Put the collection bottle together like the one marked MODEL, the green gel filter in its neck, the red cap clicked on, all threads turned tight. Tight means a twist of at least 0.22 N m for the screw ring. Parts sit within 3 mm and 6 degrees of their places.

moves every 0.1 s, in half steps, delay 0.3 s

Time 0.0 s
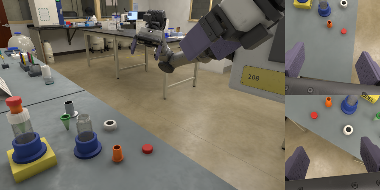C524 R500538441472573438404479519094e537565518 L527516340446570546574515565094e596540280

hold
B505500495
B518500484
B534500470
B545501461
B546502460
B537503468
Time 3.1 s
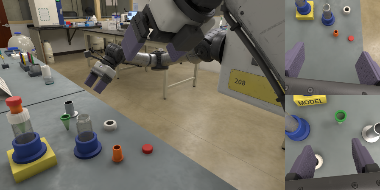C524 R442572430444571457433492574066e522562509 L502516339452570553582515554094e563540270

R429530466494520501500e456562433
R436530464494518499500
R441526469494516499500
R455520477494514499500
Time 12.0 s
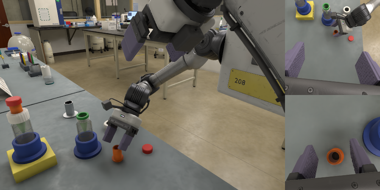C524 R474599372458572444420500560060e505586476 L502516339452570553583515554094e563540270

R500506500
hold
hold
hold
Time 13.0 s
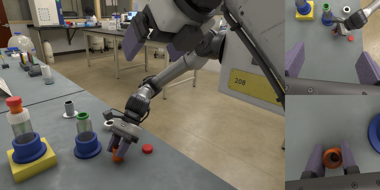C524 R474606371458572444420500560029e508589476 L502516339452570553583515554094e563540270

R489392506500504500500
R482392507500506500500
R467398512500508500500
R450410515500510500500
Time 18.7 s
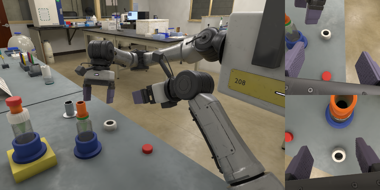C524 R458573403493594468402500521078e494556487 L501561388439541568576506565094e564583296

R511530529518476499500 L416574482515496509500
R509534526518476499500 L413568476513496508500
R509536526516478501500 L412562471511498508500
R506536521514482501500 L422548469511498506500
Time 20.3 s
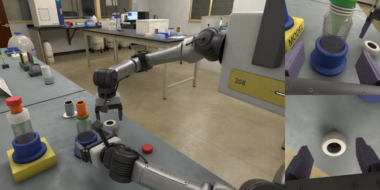C524 R463601417500600500403500476078e497558491 L455597378432513572573500568094e561587312

R493536527500498500500 L464508540
R493546529 L455504555
R496542520500500500470 L456502551500500500460
R501532504 L470500531500498500460
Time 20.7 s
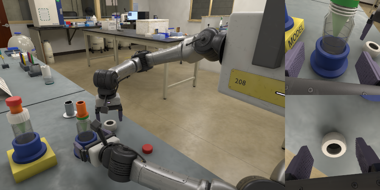C524 R463604418500600500403500476078e498557492 L452598380432513572573500568094e560587314

R500518498 L487500514500498500460
hold
hold
L498500502500500500460
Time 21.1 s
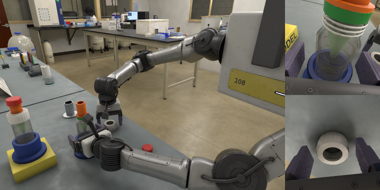C524 R462611422500600500403500475078e500558494 L445598390432513572573500569094e553583329

L500500502500502500460
L500500502500500500490
L500500502500500500490
L500500500500500500490
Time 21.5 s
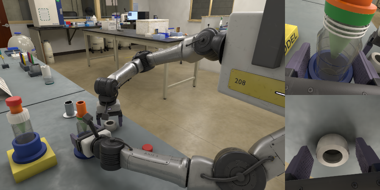C524 R462612422500600500403500475074e500558494 L445598390432513572573500569076e553582330

hold
hold
hold
R502476498
R505450497500498500500
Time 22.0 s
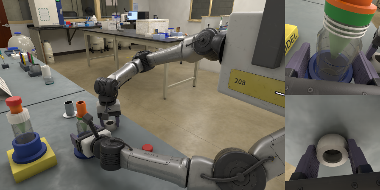C524 R462611422500600500403500475053e500558494 L445598390432513572573500569076e553582330

R508424491
R515410483500496500500
R523404474500494500500
R528406469500492500500
R528408460500490500500e470494466
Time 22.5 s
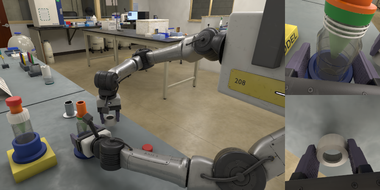C524 R463602421500600500403500475053e499555494 L445598390432513572573500569076e553582330

R523410453500488498500e459482458
R510414447500486498500e451468448
R494418444500484500500e449460444
R470426445500482500500e452456440
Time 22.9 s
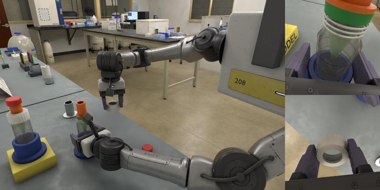C524 R469582414499600500405499469053e495552490 L445598390432513572573500569076e553582330

R448436452500480500500e459450448
R438454464500484500500e469452458
R437472476500488500500e479456472
R452492485498492500500e489470484
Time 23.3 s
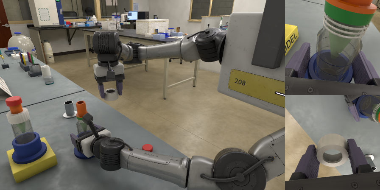C524 R468565403500600500409500458053e484545478 L445598390432513572573500569076e553582330

R467502490498496502500e494478491
R485506495500498502500e497486495
R494502497
hold
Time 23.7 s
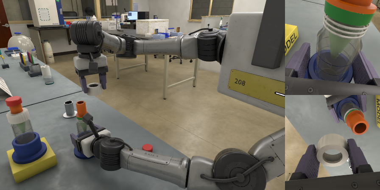C524 R456558397501600500414501450053e479536471 L445598390432513572573500569076e553582330

hold
R490500486
R481500472
R474502463e485494463
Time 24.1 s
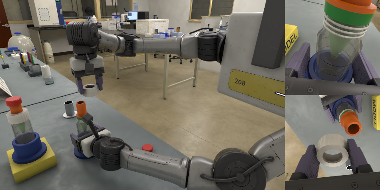C524 R454559396500600500414500449053e479534471 L445598390432513572573500569076e553582330

R476506463e486488465
R479512470e489492471
R486520479e493502480
R494528491
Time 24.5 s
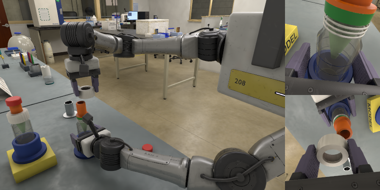C524 R451559391500600500414500449053e477534466 L445598390432513572573500569076e553582330

R497532495
R500530500
R500522500
R500518500
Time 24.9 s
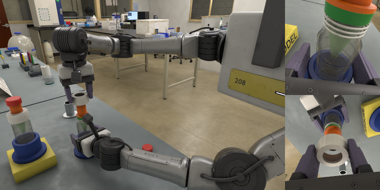C524 R447563386500600500414500449053e475534461 L445598390432513572573500569076e553582330

R500520500
R500528500
R500536502
R502536500
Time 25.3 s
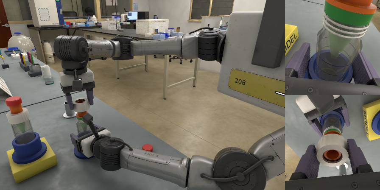C524 R447568386500600500414500449053e476536462 L445598390432513572573500569076e553582330

R502530500
R500516500
hold
hold
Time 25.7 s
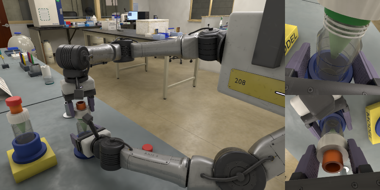C524 R447575386500600500414500449053e476538462 L445598390432513572573500569076e553582330

R500502500500542500500
R500502500500586500500
R500502500500606500500
R500502500500606500500
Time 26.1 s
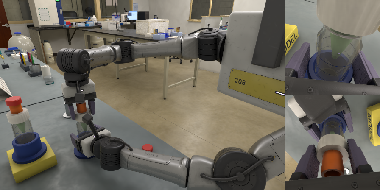C524 R447577386500600500414500449053e476539462 L445598390432513572573500569076e553582330

R500502498500606500500
R500502498500608500500e500500500
R500502498500606500500
R500502500500606500500
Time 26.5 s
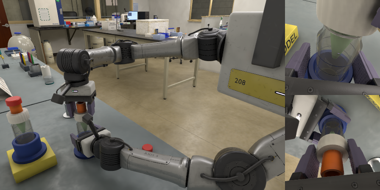C524 R447577386500600500401500514053e476540462 L445598390432513572573500569076e553582330

R500502498500606500500
R500502498500606500500
R500502498500606500500
R500502500500606500500
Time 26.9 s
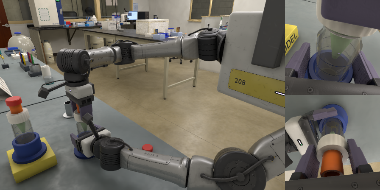C524 R447577386500600500440500580053e476541462 L445598390432513572573500569076e553582330

R500502498500606500500
R500502498500606500500
R500502498500606500500e500500500
R500502498500606500500
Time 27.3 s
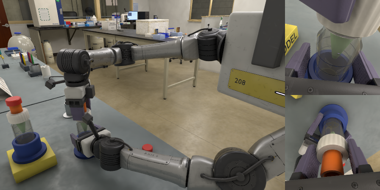C524 R447577386500600500513500599053e477542462 L445598390432513572573500569076e553582330

R500502498500606500500
R500502498500602500513
R500502498500586500500
R500502498500566500500
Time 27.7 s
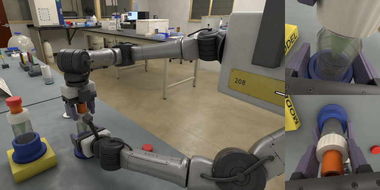C524 R447577386500600500579500562053e477543462 L445598390432513572573500569076e553582330

R500502498500538500500
hold
hold
hold
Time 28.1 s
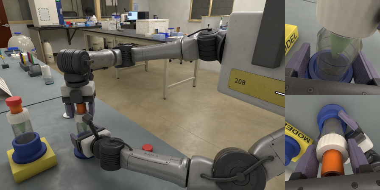C524 R447577386500600500600500504059e477544461 L445598390432513572573500569076e553582330

hold
hold
R500500502500456500500
R500500502500412500500
R500500500500394500500
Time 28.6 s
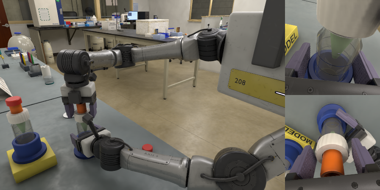C524 R447578386500600500600500498066e477545461 L445598390432513572573500569076e553582330

R500500500500392500500
R500500500500392500500
R500500500500392500500
R500500500500392500500
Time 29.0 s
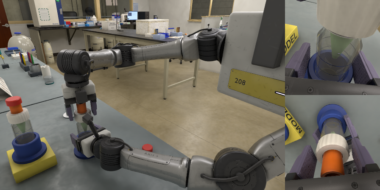C524 R447578386500600500584500555066e477544462 L445598390432513572573500569076e553582330

R500500500500392500500e498486502
R500498500500392498500
R500498500500392498500
R500500500500394500500
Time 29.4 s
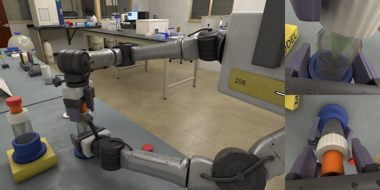C524 R447578386500600500520500598066e477543462 L445598390432513572573500569076e553582330

R500502500500392500500
R500500500500392500500
R500500500498392500500
R500500500498392500500
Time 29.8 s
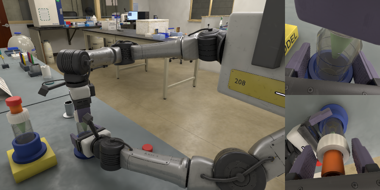C524 R448577386500600500445500583066e476541462 L445598390432513572573500569076e553582330

R500500500500392500500
R500500500500394500500
R500500500500392500500
R500500502500392500500
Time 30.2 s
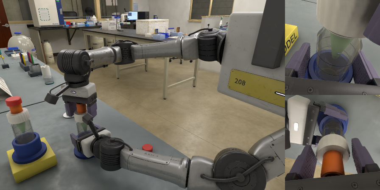C524 R448578386500600500402500519066e476541462 L445598390432513572573500569076e553582330

R500498500500392500500
R500500500500392500500e500490502
R500500500500392500500
R500500500500392500500
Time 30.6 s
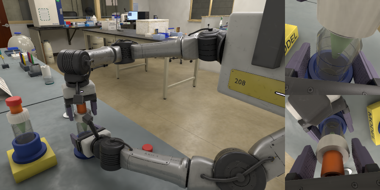C524 R448578386500600500417500444066e476540463 L445598390432513572573500569076e553582330

R500500500500396498483
R500500500500412498500
R498500500500434500500
R498500500500464502500
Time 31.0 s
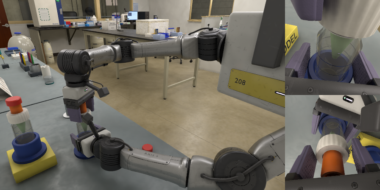C524 R448578386500600500481500402066e476539463 L445598390432513572573500569076e553582330

hold
R500500500500498500500 L500500502
hold
R500500500500500500495
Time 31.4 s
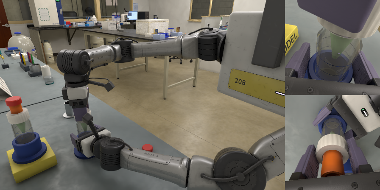C524 R447578386500600500521500402053e476538463 L445598390432513572573500569076e553582330

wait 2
R500500498500544500500
R500500498500588500500
R500500498500606500500
R500500500500608500500
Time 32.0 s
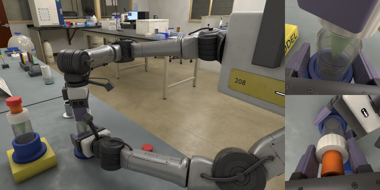C524 R447578386500600500518500402053e476538463 L445598390432513572573500569076e553582330

R500500500500608500500e500500500
R500500500500608500500
R500500500500608500500
R500500498500608500500
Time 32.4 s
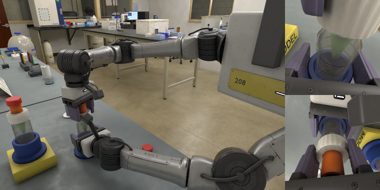C524 R447578386500600500444500417053e476539463 L445598390432513572573500569076e553582330

R500500498500608500500
R500500498500608500500
R500500500500606500500
R500500500500608500500e498498498
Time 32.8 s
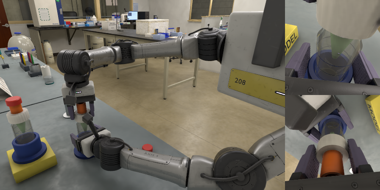C524 R447578386500600500402500481053e476540463 L445598390432513572573500569076e553582330

R500500500500608500500
R500500500500608500500
R500500498500608500500
R500500498500608500500
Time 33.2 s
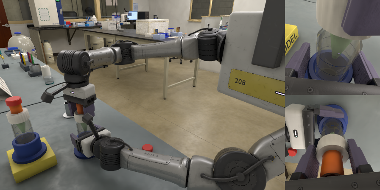C524 R447578386500600500417500556053e476541462 L445598390432513572573500569076e553582330

R500500498500606500500
R500500500500608500500
R500500500500608500500
R500500500500608500500
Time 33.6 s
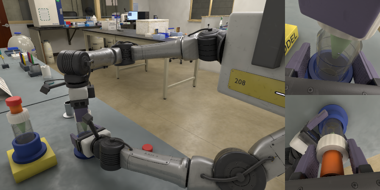C524 R447578386500600500481500598053e476542462 L445598390432513572573500569076e553582330

R500500500500608500500e500500500
R500500500500608500500
R500500500500608500500
R500500498500606500513
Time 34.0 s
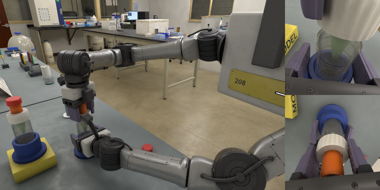C524 R447578386500600500556500583053e477543462 L445598390432513572573500569076e553582330

R500500498500588500500
R500500500500566500500
R500500500500538500500
hold
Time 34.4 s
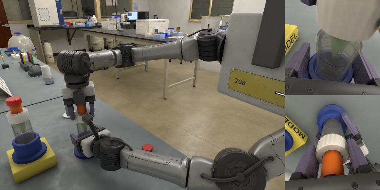C524 R447578386500600500598500521053e477544462 L445598390432513572573500569076e553582330

hold
hold
hold
hold
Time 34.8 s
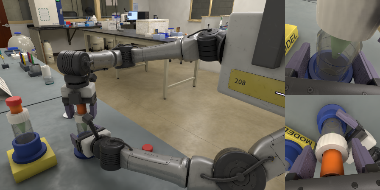C524 R447578386500600500600500498066e477545461 L445598390432513572573500569076e553582330

R500500500500456500500
R500500500500412500500
R500500500500392500500
R500500502500392500500
R500500502500390500500
R500500500500390500500
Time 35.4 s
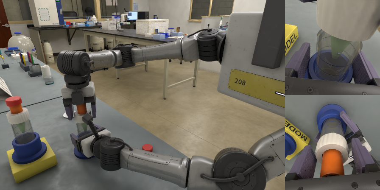C524 R448578386500600500596500528066e477545462 L445598390432513572573500569076e553582330

R500500500500392500500e499488504
R500500500500392500500
R498498502500392500500
R500500500500392498500
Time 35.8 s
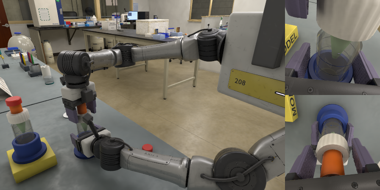C524 R448578386500600500546500589066e477544462 L445598390432513572573500569076e553582330

R500498500500392498500
R500500500500390500500
R500500500500390500500
R500500500500390500500
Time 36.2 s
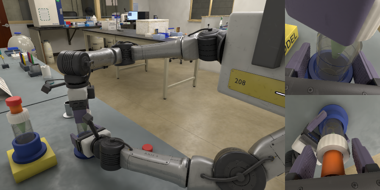C524 R447578386500600500470500595066e476542462 L445598390432513572573500569076e553582330

R500500500498392500500
R500500502498392500500
R500500502500390500500
R500500500500390500500
